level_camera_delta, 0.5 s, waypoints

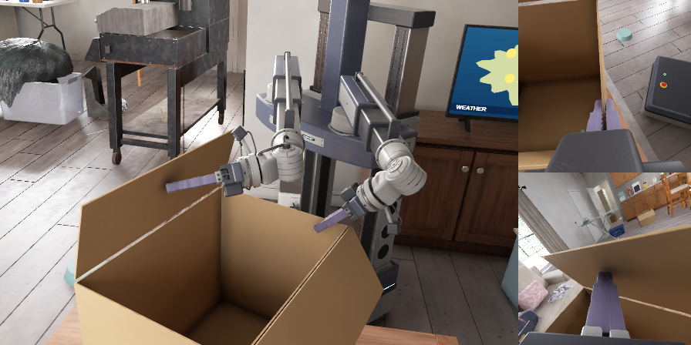R -152 429 833, -96 16 -22, -11 52 84, 0. L 165 563 930, -60 72 35, 50 0 87, 4. Camera 1382, 2 42 91, 100 -4 0

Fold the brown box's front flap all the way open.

R396528557511492488501 L500500500500500500496
